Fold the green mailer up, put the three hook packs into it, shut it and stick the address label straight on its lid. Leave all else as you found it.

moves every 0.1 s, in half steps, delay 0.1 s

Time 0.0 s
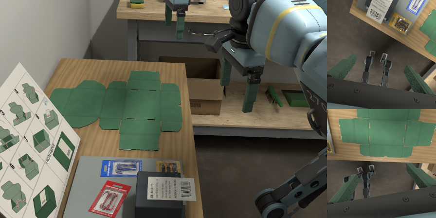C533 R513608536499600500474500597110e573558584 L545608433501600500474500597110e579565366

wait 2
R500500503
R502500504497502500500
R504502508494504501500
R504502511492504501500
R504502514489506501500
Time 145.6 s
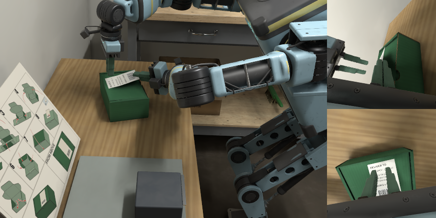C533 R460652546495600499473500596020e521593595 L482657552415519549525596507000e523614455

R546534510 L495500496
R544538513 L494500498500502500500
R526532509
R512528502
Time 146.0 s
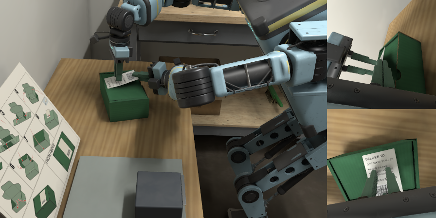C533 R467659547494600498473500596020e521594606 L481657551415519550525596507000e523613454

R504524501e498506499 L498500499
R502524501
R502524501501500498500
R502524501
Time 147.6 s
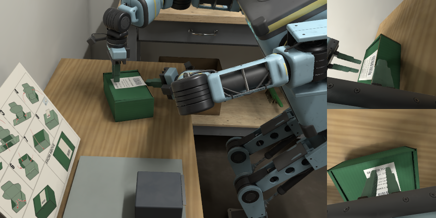C533 R461659546496600499473500596020e521596597 L493666554417526550536593510000e523621458

R479516494 L487504494
R493514499
L497498500
hold
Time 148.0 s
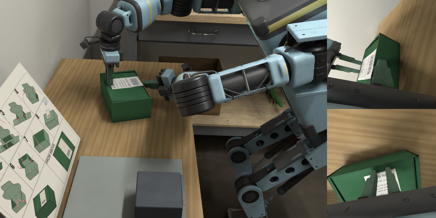C533 R459661545496600499473500596020e521599593 L491667553417526550536593510000e524621457

hold
R501500498
R508508496500498503500
R515514494500496503500
R528514500
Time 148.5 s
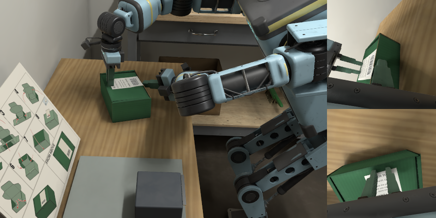C533 R460662544494600499472500596020e521598596 L491667553417526550536593510000e524620457

R539512506
R545512514501498498500
R545510514
R547510515
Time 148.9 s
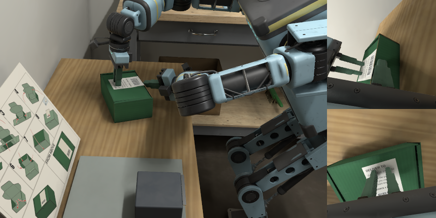C533 R468662546493600498471500596020e521596606 L491667554418527550536593510000e524621457

R545508514
R543504514
R543504514
R541504513
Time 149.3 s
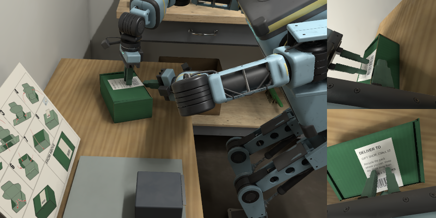C533 R477662549493600498471500596020e521594614 L491667553418527550536593510000e524620457

R541506513
R528506510
hold
hold
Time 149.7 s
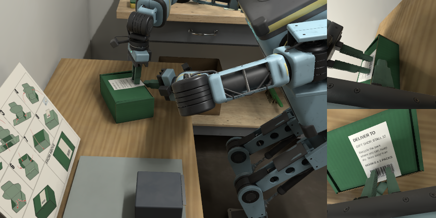C533 R482662550493600498471500596020e522594618 L491667553418527550536593510000e524621457

hold
L518496494e500498497
L538494492e500500497
L532496495e500502500
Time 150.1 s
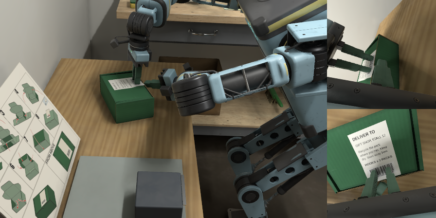C533 R482662551494600498471500596020e522594618 L495666552417527550536593510000e524620456

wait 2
L500500500
R501504498
R504498495
R506492489
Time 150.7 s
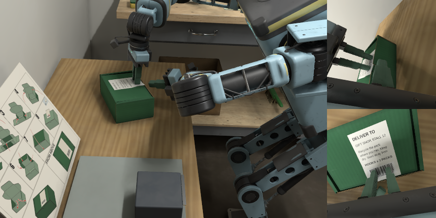C533 R483662551494600498471500596020e522594618 L497666552417526550536593510000e524621457

R508494484
R511500480
R507508488
R504512495
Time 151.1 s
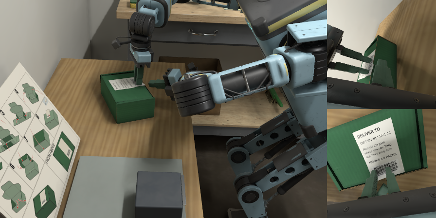C533 R485662547494600499471499596020e522594616 L497666552417526550536593510000e524621457

R501512498
hold
hold
R495470506e503476503 L516476477497508495500
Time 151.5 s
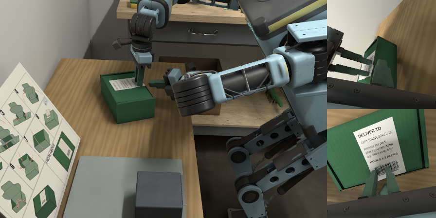C533 R485662547494600498471500596019e522594616 L497666552417526550536593510000e524621457

R488432518 L531452453492516491500
R467420540500500500500 L529444433489520488500
R452442564500500500540 L521452427487520487540e538410397
R441456576500500500540 L510458421489520488540e555410395
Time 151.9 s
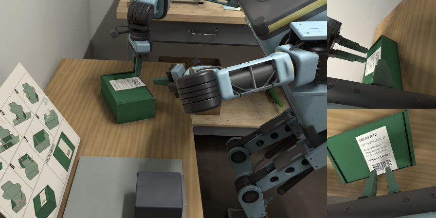C533 R480650553494600499471500596020e524587621 L502657542425535557542591500000e528605439

R438460579500500500540 L506460417489520488540
R440464577500500500540 L506462414489520488540
R440464577500500500532 L508464414487518487540e596444408
R442464577 L507466415489518486537e602454416
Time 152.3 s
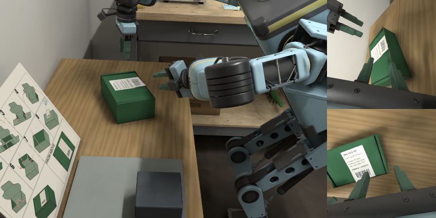C533 R467641570494600498470500596069e525586626 L504648524437546563548586486050e546589417

R446466572 L505464421490518487500e597454435
R465478546 L504470441494514492500e570458464
R485492519 L503480461495510496500e545462483
L501488470495506496500e530468491
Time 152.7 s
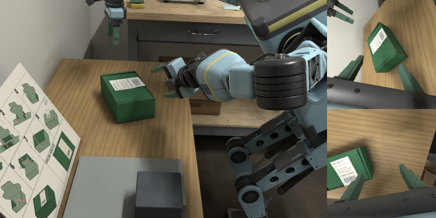C533 R458636582495600498470500596080e525585626 L505642510449554567552581475080e562581407

L500488472495506496500e527470496
L500490472495506496500e528482492
R500502500 L502488473495506496500e530496486
L502490481e520500491
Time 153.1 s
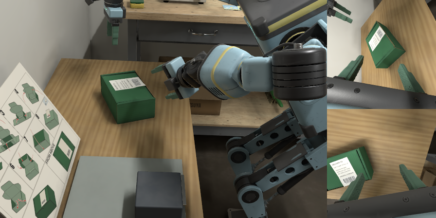C533 R458636582494600498470500596080e525585626 L505639504453557568553579470080e568577405

L501498493500502497500e507496498
hold
L500500500500500500500
hold
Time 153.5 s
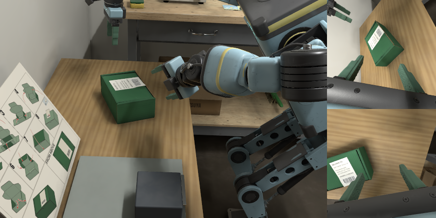C533 R458636582494600498470500596080e525585626 L505639502455558568554578469080e569577405

hold
hold
hold
hold
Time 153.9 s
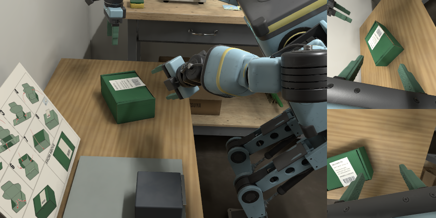C533 R458636582494600498470500596080e525585626 L506638502455558568554579469080e569577405

hold
hold
hold
hold
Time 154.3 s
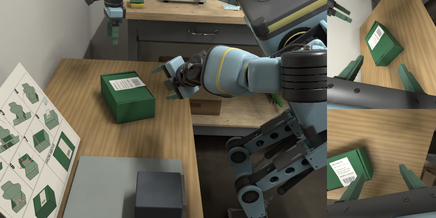C533 R458636582494600498470500596080e525585626 L506638502455558568554579469080e569577405

hold
hold
hold
hold
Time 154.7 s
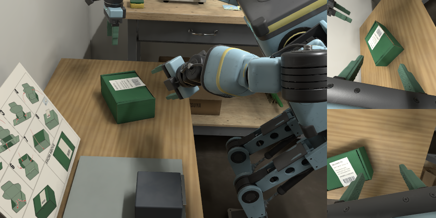C533 R458636582494600498470500596080e525585626 L506638502455558568554579469080e569577405

done
